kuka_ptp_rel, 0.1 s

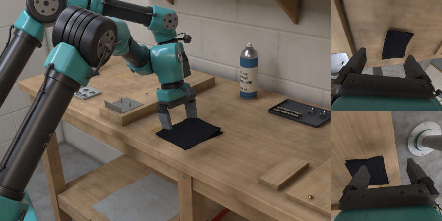R joints -36 46 91 -30 64 129, 610 48 1017, 5 -20 -98, -97 -25 0, 92. L joints -6 35 78 -10 60 -160, 716 261 1076, 15 -21 -96, 18 -95 24, 94. Camera 66 -1029 1609, 38 82 -42, 89 -45 -6

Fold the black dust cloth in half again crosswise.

END
